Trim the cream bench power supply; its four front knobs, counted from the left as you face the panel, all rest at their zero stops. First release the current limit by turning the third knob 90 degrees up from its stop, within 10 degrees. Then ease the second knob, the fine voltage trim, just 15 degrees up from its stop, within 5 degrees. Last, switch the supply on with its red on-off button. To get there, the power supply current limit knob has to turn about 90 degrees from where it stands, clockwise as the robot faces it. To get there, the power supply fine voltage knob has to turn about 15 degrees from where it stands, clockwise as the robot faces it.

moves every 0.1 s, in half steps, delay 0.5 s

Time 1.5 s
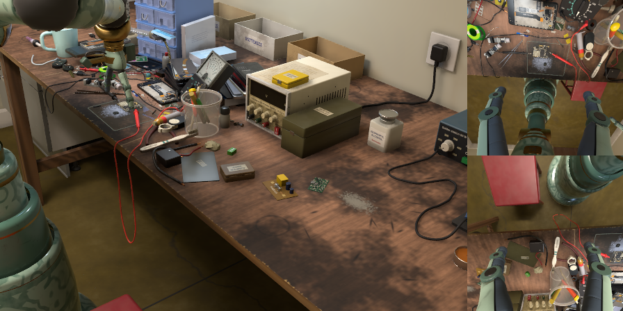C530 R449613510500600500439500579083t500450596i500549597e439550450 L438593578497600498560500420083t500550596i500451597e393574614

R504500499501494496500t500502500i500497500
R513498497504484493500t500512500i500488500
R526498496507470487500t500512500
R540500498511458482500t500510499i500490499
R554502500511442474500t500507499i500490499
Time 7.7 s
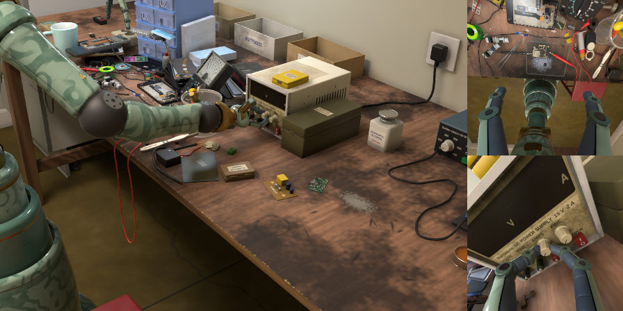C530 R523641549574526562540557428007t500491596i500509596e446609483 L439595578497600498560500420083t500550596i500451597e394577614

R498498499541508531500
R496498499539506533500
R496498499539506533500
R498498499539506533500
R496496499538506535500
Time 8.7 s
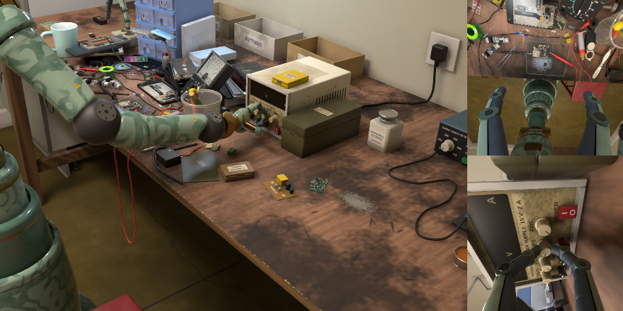C530 R523641549569517570484598491007t500491595i500509596e443614486 L438595578497600498560500420083t500550596i500451597e394577614

hold
hold
R496496501500500500500t500520488i500469477
Rt500508497i500487495
Rt500499500i500501500
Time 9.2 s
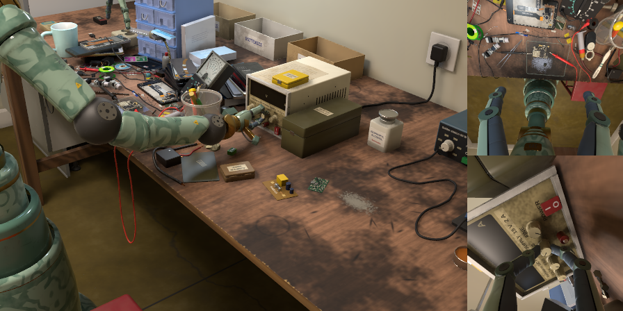C530 R523641549569515571462591517007t500491595i500509597e443614486 L438595578497600498560500420083t500550596i500451597e394577614

Rt500497500i500502500
Rt500497500i500502499
R498498499
Rt500500499
Rt500501500
Rt500500501i500501500
R494498498t500498501
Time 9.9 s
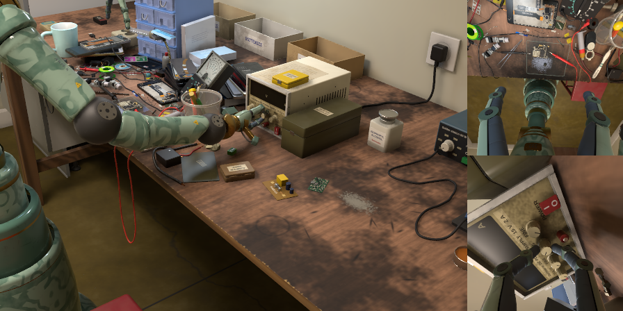C530 R523641549568515571460590519013t500489596i500512597e443614486 L438595578497600498560500420083t500550596i500451597e394577614

R490498497i500501500
R484498490497498495500
R479498484490494489500t500499500
R478496488477488476500
R478496496466482464500
R481498503461480461500
R483498510459480460500
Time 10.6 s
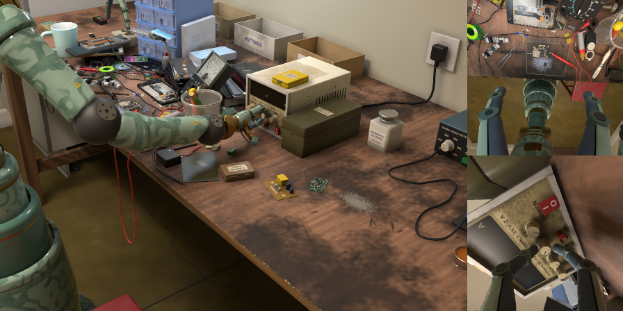C530 R523641549568515571460590519016t500487596i500514597e443614485 L438595578497600498560500420083t500550596i500451597e394577614

R486496515456480462500
R487496517455478466500
R491496518455478468500
R499496518456482470500
R508496517468488479500
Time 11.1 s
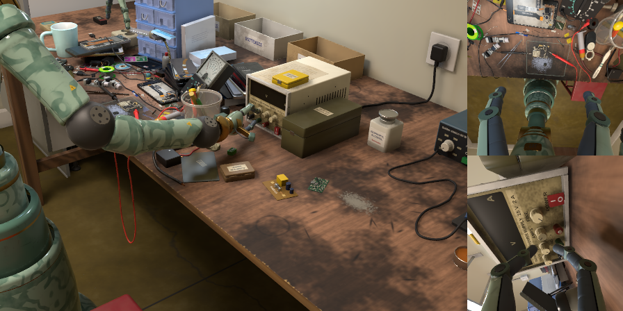C530 R518641547564516575478598498017t500486596i500514597e441614480 L438595578497600498560500420083t500550596i500451597e394577614

R515496514484494492500
R513496512
R506496508
R501498504
hold
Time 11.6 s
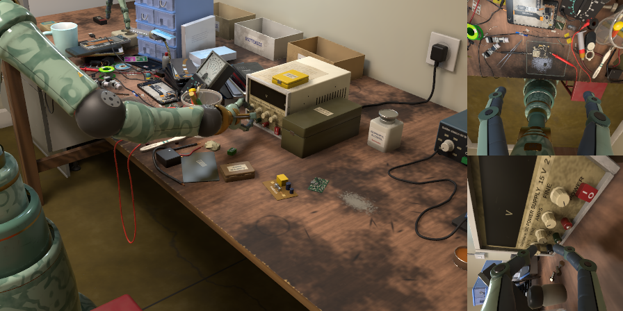C530 R516641552555530578517587454017t500486596i500514597e447606479 L438595578497600498560500420083t500550596i500451597e394577614

hold
hold
Rt500505500i500495500
hold
Rt500505500i500495500
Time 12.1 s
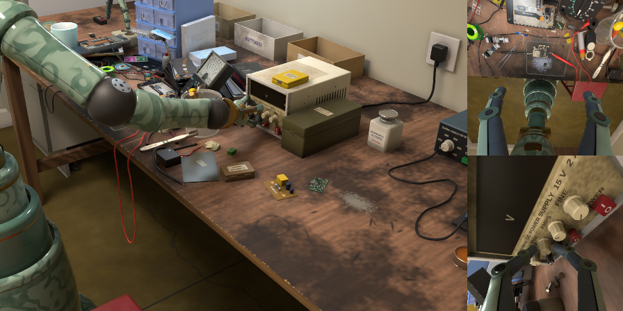C530 R519641554555533577522583449017t500486596i500514597e451603483 L438595578497600498560500420083t500550596i500451597e394577614

Rt500501500i500499500
R496498499502500501500t500512494i500482491
R498498499503500503500t500522486i500469478
R498498499509500506500t500528479i500464466
R496496499512500509500i500466468e500504508
R498498499515500512500i500465467
R498498499517500513500t500526481
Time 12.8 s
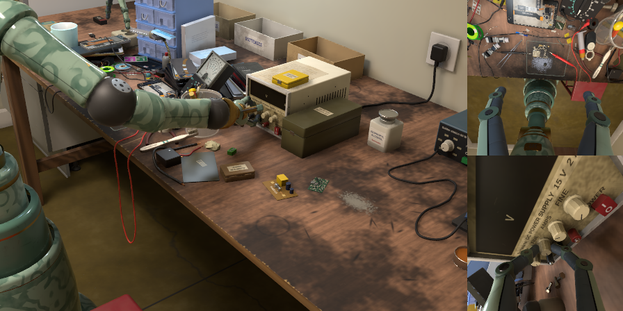C530 R519641554555533577522583449012t500489597i500511597e451603483 L438595578497600498560500420083t500550596i500451597e394577614

R496498499517500513500
R496498499513500512500
R496498499510500509500
R498498499505500505500
hold
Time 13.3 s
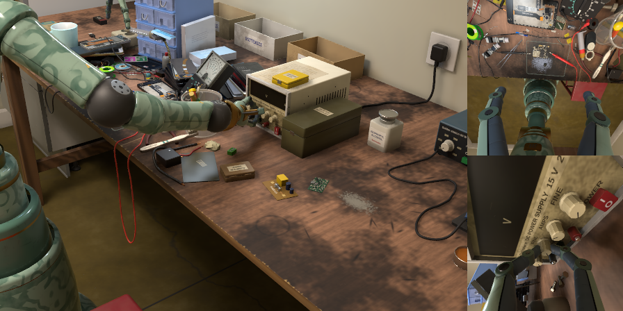C530 R519641554552530580516589456007t500491595i500509596e450604484 L438595578497600498560500420083t500550596i500451597e394577614

R496498499502500501500
hold
hold
Rt500521487i500470477
Rt500508497i500488495
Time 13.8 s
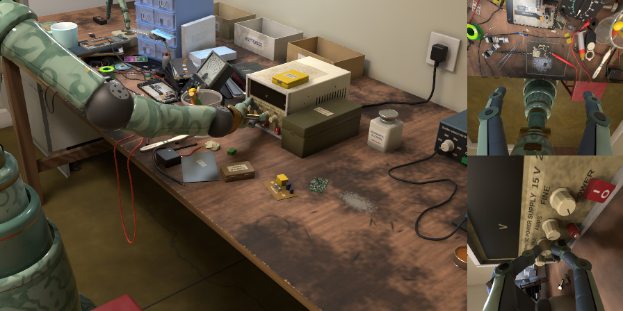C530 R519641554550526583507594466007t500491595i500509596e449606485 L438595578497600498560500420083t500550596i500451597e394577614

Rt500499500i500501500
Rt500497500i500503500
hold
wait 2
R493496496
R489496493498500499500
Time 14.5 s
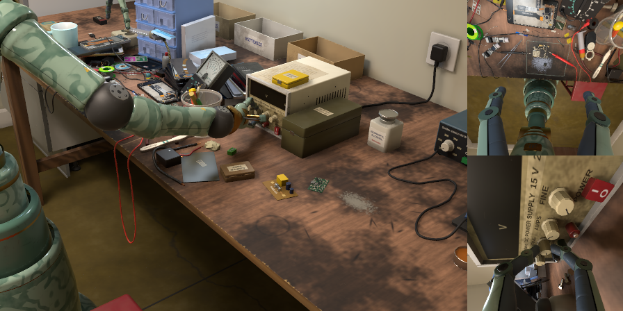C530 R519641554549525583507594467010t500489596i500510597e449606485 L438595578497600498560500420083t500550596i500451597e394577614

R483498485495500497500i500501500
R479500476489498493500t500499500i500502500
R487502470479498484500
R496506468469498477500t500499501
R506510469463496474500t500499501
R514510471463496474500
